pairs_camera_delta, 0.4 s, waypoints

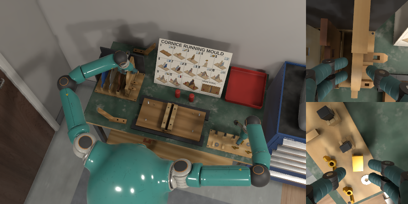R 491 204 1729, 4 44 90, 67 -67 30, 34, tips 0 -26 146, 12 25 147, -12 25 146. L -140 -175 1812, 10 20 97, 97 22 -15, 27, tips 0 23 145, 12 -22 147, -12 -22 147. Base. Camera 1718, -3 -44 -90

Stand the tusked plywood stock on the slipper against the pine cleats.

R: position x=+0 y=+0 z=+0 grip=-1 thumb thumb_x=+0 thumb_y=+0 thumb_z=+0 index index_x=+0 index_y=+0 index_z=+0 middle middle_x=+0 middle_y=-1 middle_z=+0 | L: position x=+0 y=+0 z=+4 rotation rx=+0.0 ry=+0.3 rz=+0.1 grip=-6 thumb thumb_x=+0 thumb_y=-5 thumb_z=+0 index index_x=+0 index_y=+5 index_z=+0 middle middle_x=+0 middle_y=+5 middle_z=+0 | base forward=+0 left=+0 turn_left=+0.0
